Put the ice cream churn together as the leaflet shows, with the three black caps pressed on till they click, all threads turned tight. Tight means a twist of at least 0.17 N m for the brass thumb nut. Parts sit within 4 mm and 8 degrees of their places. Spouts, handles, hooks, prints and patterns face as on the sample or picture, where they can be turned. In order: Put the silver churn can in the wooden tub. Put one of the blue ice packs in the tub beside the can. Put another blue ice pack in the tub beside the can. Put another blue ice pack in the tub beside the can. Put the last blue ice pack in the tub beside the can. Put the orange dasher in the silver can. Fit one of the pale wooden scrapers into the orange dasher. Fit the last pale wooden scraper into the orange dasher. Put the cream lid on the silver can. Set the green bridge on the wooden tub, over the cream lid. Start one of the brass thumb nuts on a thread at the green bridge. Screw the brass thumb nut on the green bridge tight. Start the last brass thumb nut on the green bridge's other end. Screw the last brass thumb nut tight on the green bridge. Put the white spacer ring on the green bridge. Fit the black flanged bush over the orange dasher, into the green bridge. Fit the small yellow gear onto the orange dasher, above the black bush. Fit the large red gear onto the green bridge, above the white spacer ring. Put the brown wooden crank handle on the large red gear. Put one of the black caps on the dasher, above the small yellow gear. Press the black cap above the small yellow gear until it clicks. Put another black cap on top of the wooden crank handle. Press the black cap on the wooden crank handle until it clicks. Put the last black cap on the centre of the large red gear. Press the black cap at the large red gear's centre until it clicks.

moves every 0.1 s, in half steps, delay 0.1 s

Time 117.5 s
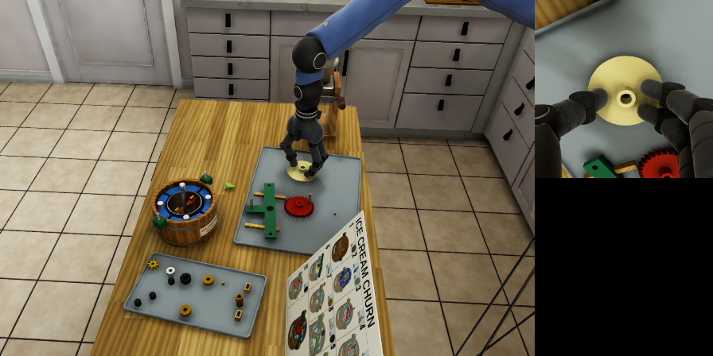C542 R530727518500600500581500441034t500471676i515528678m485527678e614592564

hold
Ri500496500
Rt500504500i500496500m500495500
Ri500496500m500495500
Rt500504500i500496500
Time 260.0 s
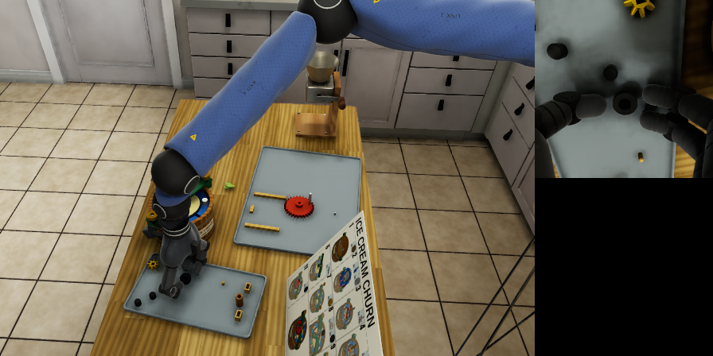C542 R454732417500600500540500592034t500471659i515528660m485528660e533590471

Ri500495500m500495500
Rt500503500i500495500m500495500
Ri500495500m500495500
Rt500502500i500495500m500495500
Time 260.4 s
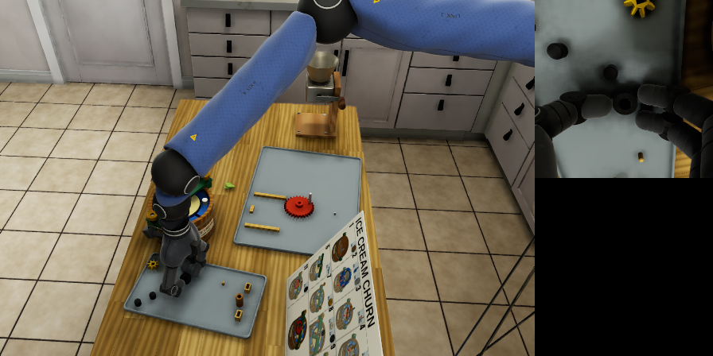C542 R454732417500600500540500592023t500477659i515522660m485523660e533590471

Rt500503500i500495500m500495500
Rt500504500i500495500m500495500
Rt500499500i500500501m500495500
Rt500500499i500499499m500499499
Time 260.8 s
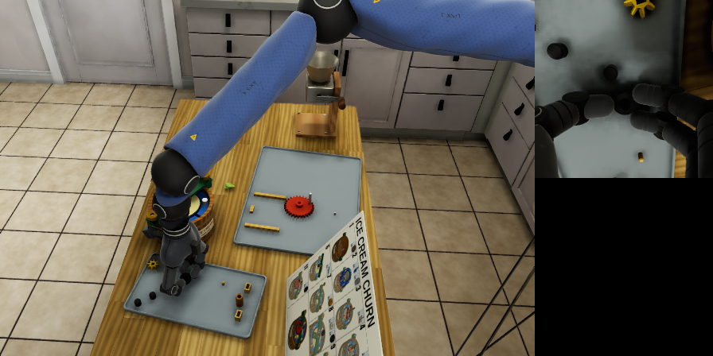C542 R454732417500600500540500592016t500479659i515518660m485517661e533590471

Rt500503498i500497498m500497498
Rt500507496i500495497m500496497
R503488497
R501474498t500507497i500494498m500495498
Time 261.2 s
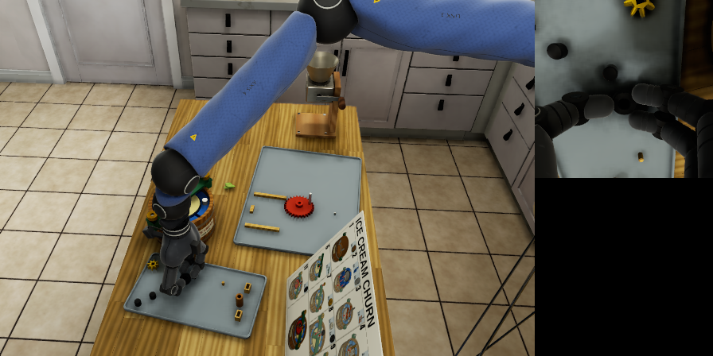C542 R454732417500600500540500592015t500479658i515517660m485516660e533590471

R502450501
R502424507i500493497
R499402523
R500394544i500492496m500495497
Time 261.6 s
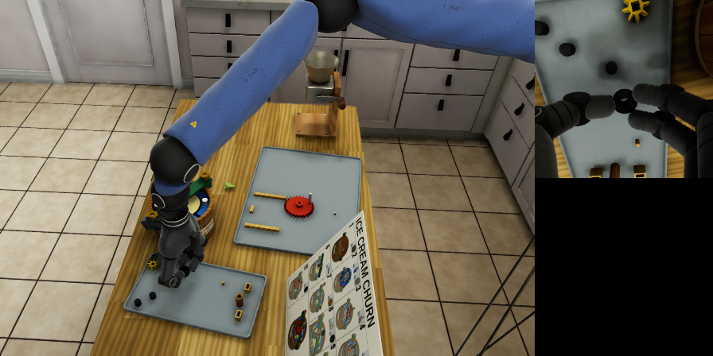C542 R454723418499600500540500592014t500480658i515518661m485516660e534583474

R497398568t500507497m500494497
R495412590t500508497i500491495
R495430605t500508496m500493496
R494442613t500507497m500494497
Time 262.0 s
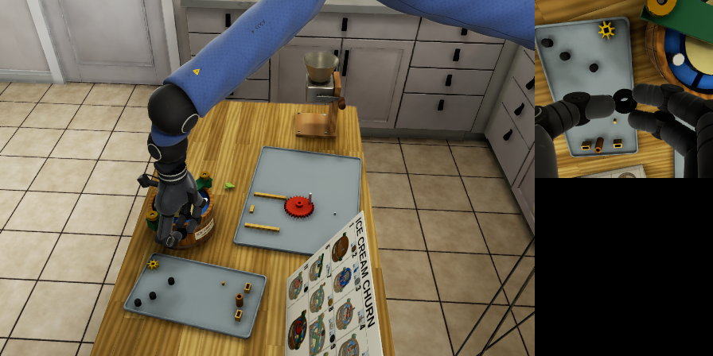C542 R454702432499600500540500592014t500480658i515518661m485515660e540570485

R495458608t500506498i500493496m500496498
R494472600
R497490576e511512527
R498506546e501530517
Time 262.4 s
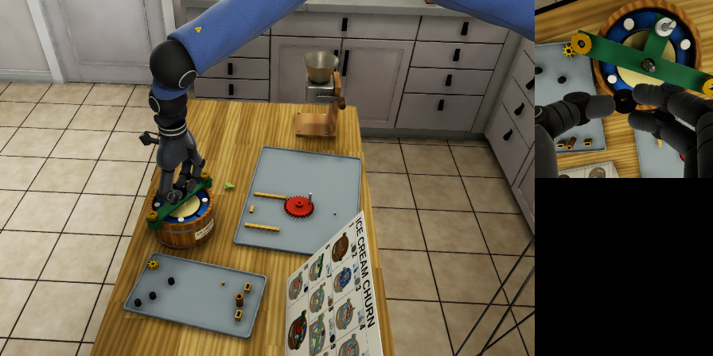C542 R452693455500600499540501592014t500480659i515518661m485515660e546564496

R502512520t500506497i500492496m500495498e496532507
R502508507e496524502
R502500501
hold
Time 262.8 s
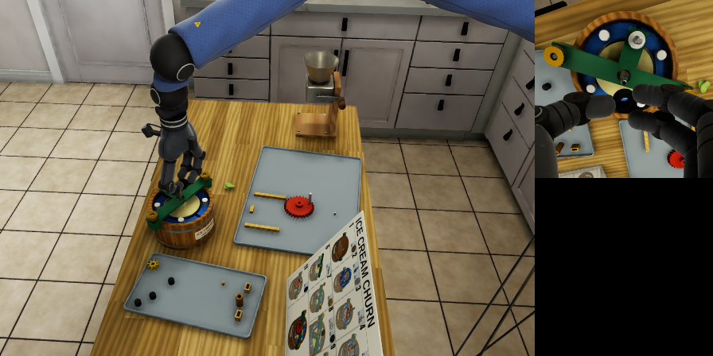C542 R452695462500600500540500592014t500480659i515518661m485515660e547568500

R503498497
hold
hold
hold
R500498497501500498500
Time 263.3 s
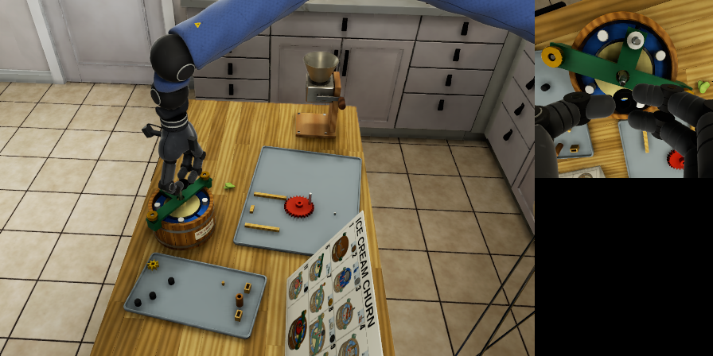C542 R452696463500600500540500592014t500480659i515518661m485515661e547568500

R496498499504500495500
R490500499506500492500
R490502497505498491500
R490502497505498491500
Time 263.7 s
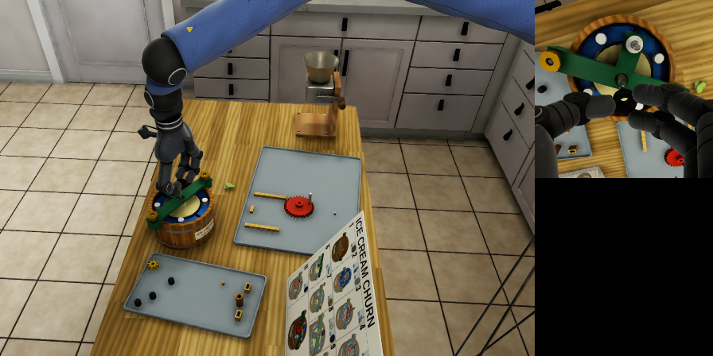C542 R450696463504600503540496592014t500480659i515518661m485515661e545568495

R493502499505500494500
R497504500
R501506498503500500500
R503508497
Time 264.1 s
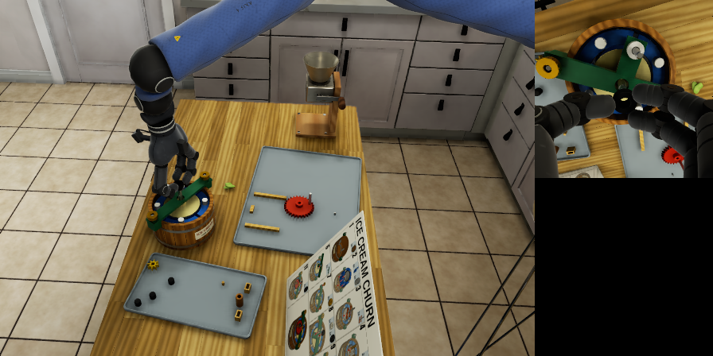C542 R448698463508600505539493592014t500480659i515518661m485515661e541570488

R503508497
R501508498
R501508498
R503508497
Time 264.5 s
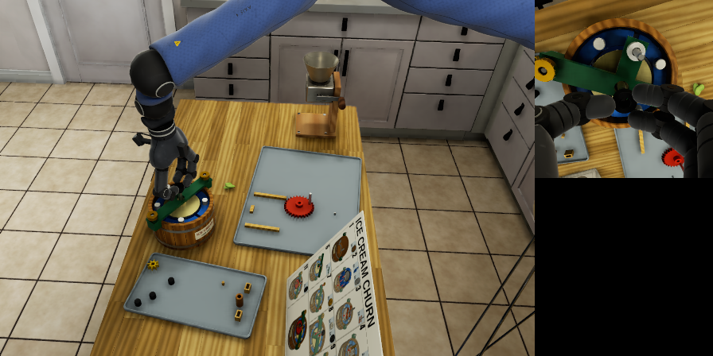C542 R448700463508600505539492592014t500480659i515518661m485515661e540572488

R503508497
R503510497
R503510497
R503508497
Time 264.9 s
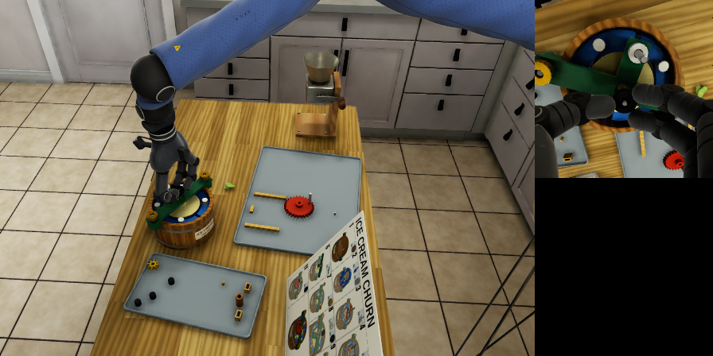C542 R448703463508600505539492592014t500480659i515518661m485515661e540573487

R503508497500502500500
R503508497
R503508497
R501508498
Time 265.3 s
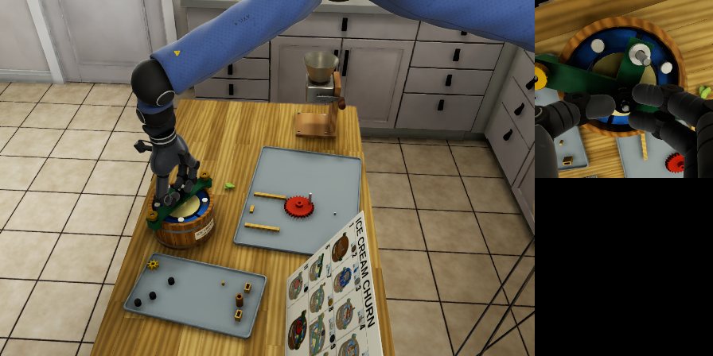C542 R448705463508600505540492591014t500480659i515518661m485515661e540575487

R503508497
R503508497i500491494m500495497
R503508497t500507497i500490494m500494497
R501496498t500508497i500489494
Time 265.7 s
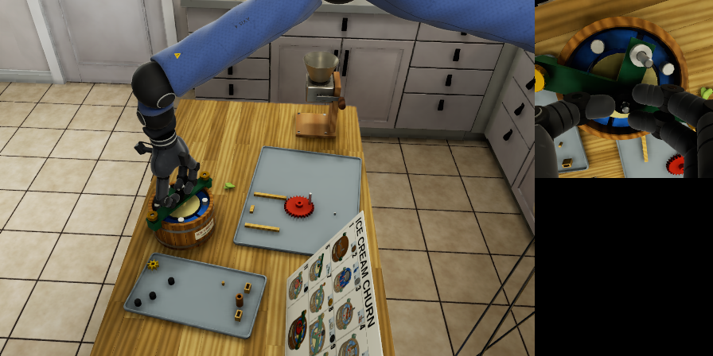C542 R448706463508600505540492591014t500479658i515518660m485515660e539576487

Rm500494497
hold
Rt500508496
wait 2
R503498497
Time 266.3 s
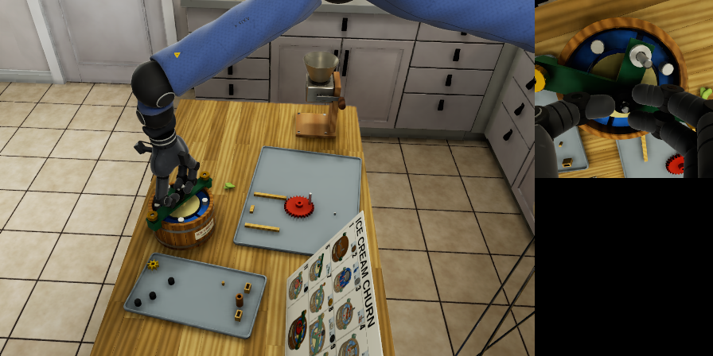C542 R448706463508600505540492591014t500479659i515517660m485515660e540576487

R503494497
hold
R504494495t500506497i500492495m500496497
R507496495t500505498i500492496m500496498
R505500497
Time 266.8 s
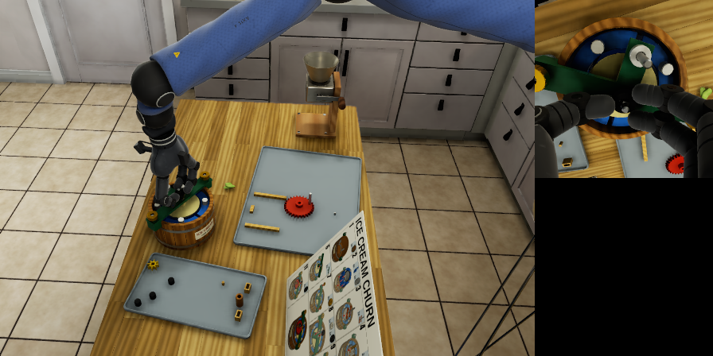C542 R448706463508600505540492591014t500479659i515517660m485515660e540576487

R504506495t500506498
R504510495t500507497i500491495m500495497
R503510497500500497500t500508497i500490495m500494497
R501496498500500500500m500494497
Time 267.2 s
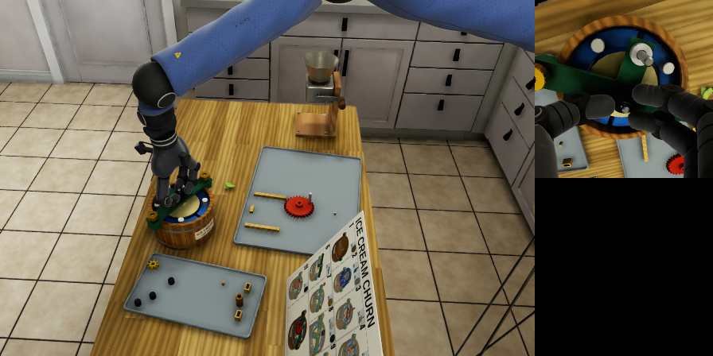C542 R449706463508600505540492591014t500479659i515518660m485515660e540576487

hold
R501496498500500500500t500508496
R503496497
hold
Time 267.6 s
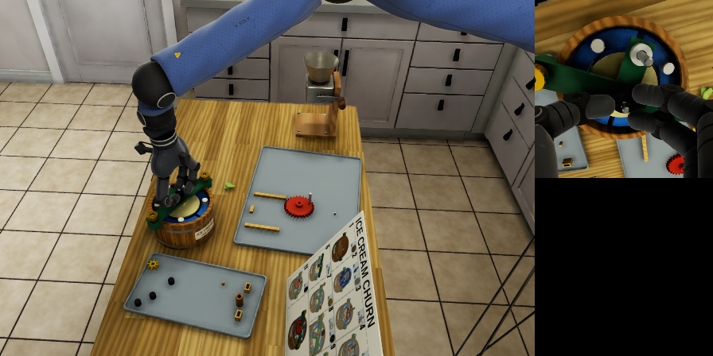C542 R449706463508600505540492591014t500479659i515518660m485515660e540576487

hold
R503494497t500505498i500492496m500497498
R504492498
R505490497t500506497i500491495m500496498
Rt500507497
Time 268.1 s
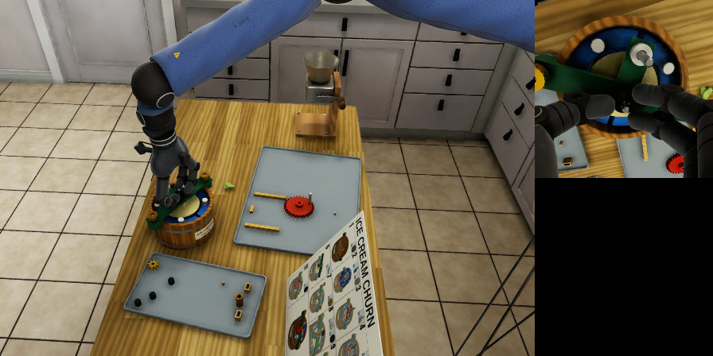C542 R449706463508600505540492591014t500479659i515517660m485515660e540576487

R504498495t500506497i500492495m500497498
R503504497
R503508497i500491495m500496498
R503510497t500508496i500490495
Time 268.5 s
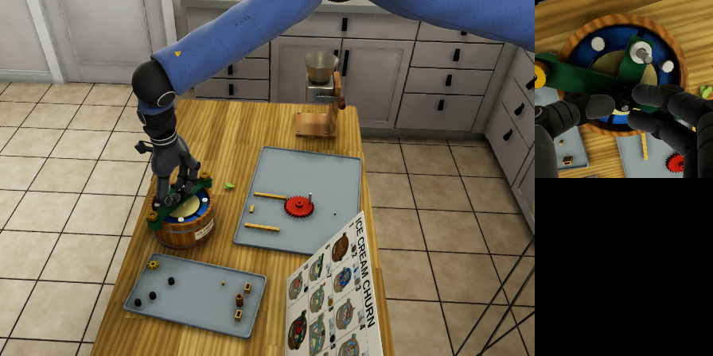C542 R449705463508600505540492591014t500479659i515517660m485515660e540576487

R501498498m500495498
R503496497
hold
hold
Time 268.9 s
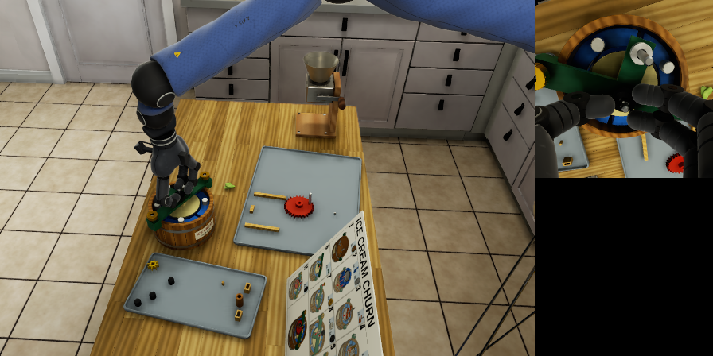C542 R449706463508600505540492591014t500479659i515517660m485514660e540576487

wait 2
Rm500496498
R504494495t500506497i500492496m500497498
R504490495t500507496i500491495
Rt500508496i500490495m500496498
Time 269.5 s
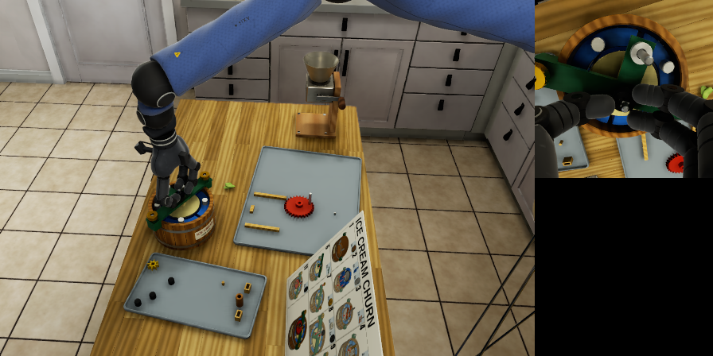C542 R449706463508600505540492591014t500479659i515517660m485514660e540576487

R505492497
R505496497
R504502498m500495497
R504506498
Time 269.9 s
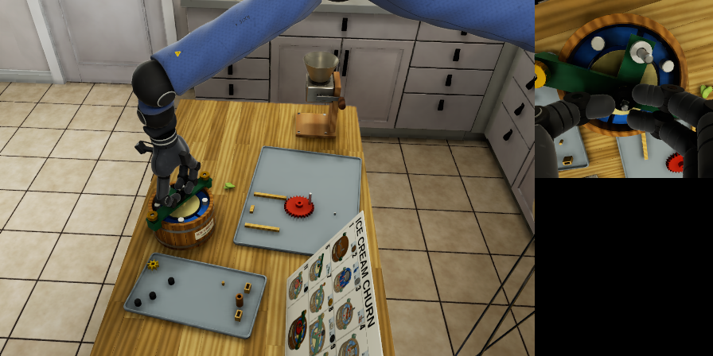C542 R449705463508600505540492591014t500479659i515518660m485514660e540575488

R503510497
R503496497
hold
hold
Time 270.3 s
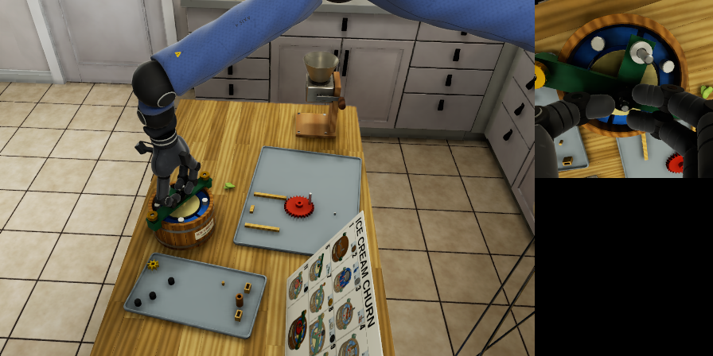C542 R449706463508600505540492591014t500479659i515517660m485514660e540576487

hold
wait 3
R504492498
R504490498t500509495m500496498
R504490495
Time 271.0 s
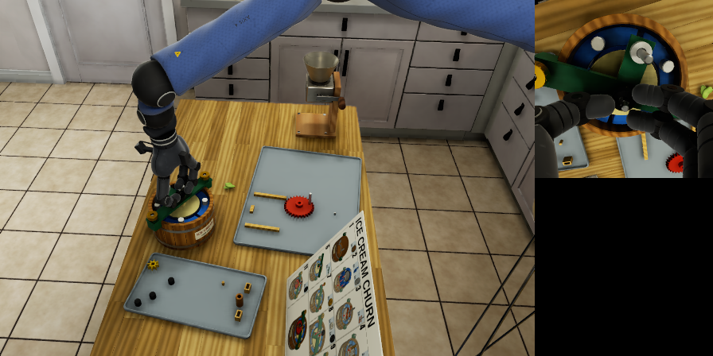C542 R449705463508600505540492591014t500479659i515517660m485514660e540576487

R504494495
R504502495t500510495i500488495m500495498
R504508495
R503496497
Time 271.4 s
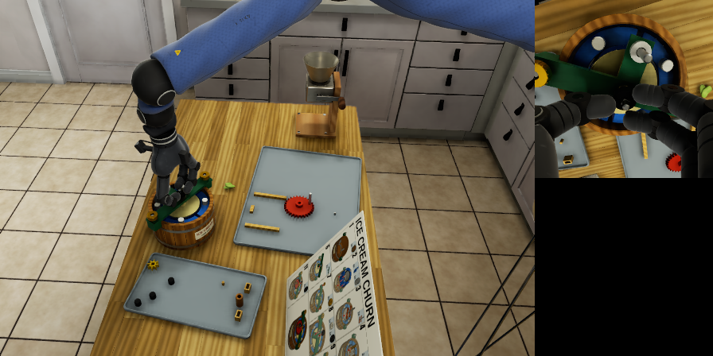C542 R449705463508600505540492591011t500480659i515518660m485510658e540575487

hold
hold
hold
hold
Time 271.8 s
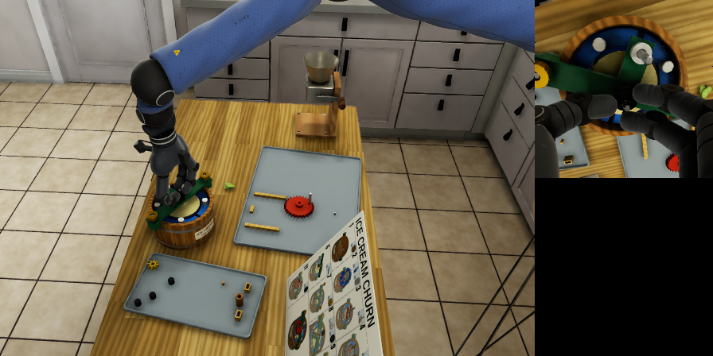C542 R449705463508600505540492591008t500481659i515518661m485507657e540575487

hold
R511500499i500487493
R516500500
R514500502
R509500502
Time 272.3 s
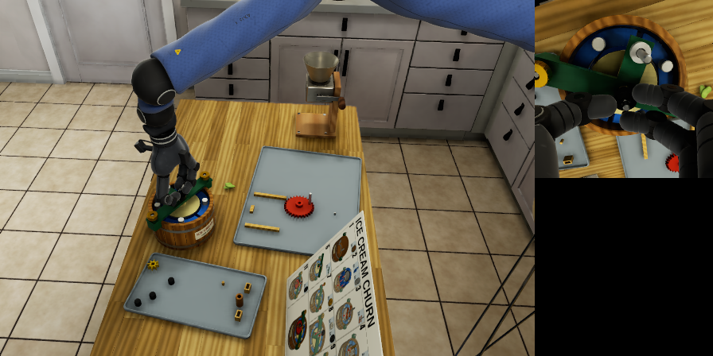C542 R449705463508600505540492591009t500481659i515518661m485507657e540575488

R506500500
R503500497
R502500494
R505500491
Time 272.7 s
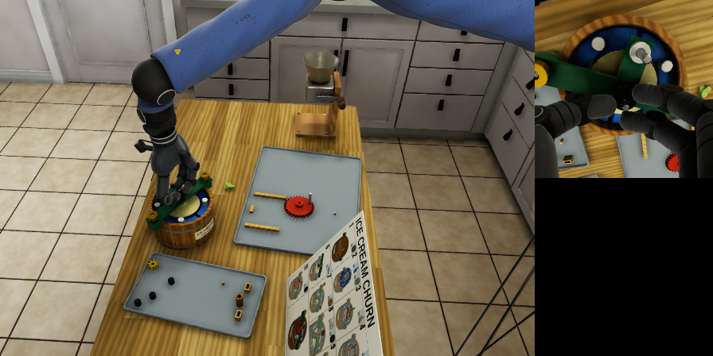C542 R449705463508600505540492591009t500481659i515517661m485507657e540575488

R508500491
R511500491
R514500493
R515500494
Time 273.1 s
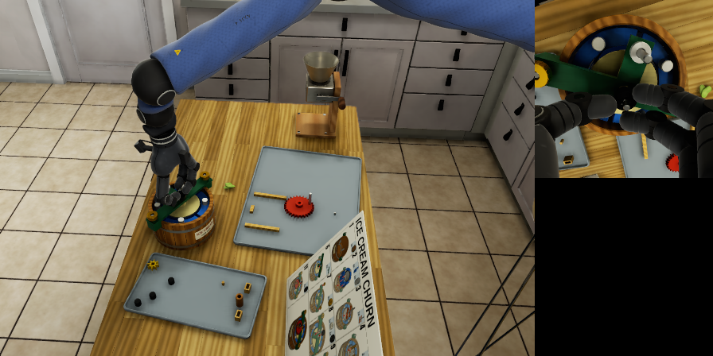C542 R449705463508600505540492591008t500481659i515518661m485507657e540575488

R515500497
R516500500t500509494i500489495
hold
hold
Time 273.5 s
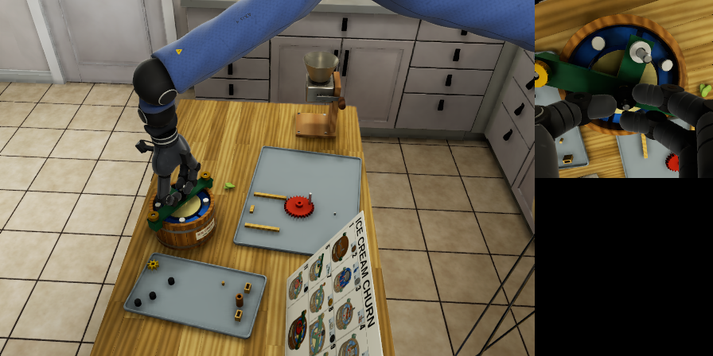C542 R450705462508600505540492591009t500481659i515518661m485507657e541574489

hold
R506500500
hold
Rt500507496i500492496
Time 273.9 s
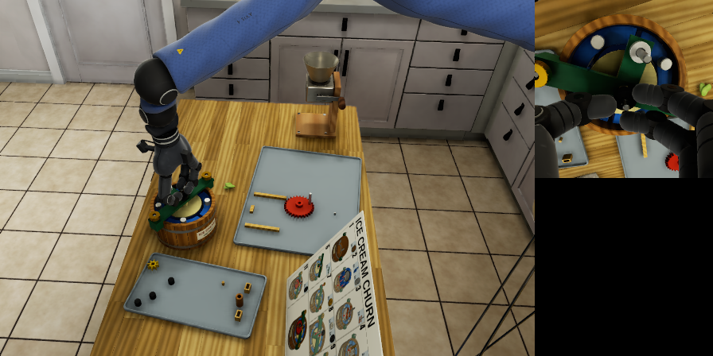C542 R450705463508600505540492591009t500481659i515518661m485507657e541575489

R504502501499500504500t500502499i500497499
R503506500495500509500t500499500i500501500m500501500
R504508501493500512500t500497500i500502500m500502500
R504506498494500510500t500496500i500504500m500504500
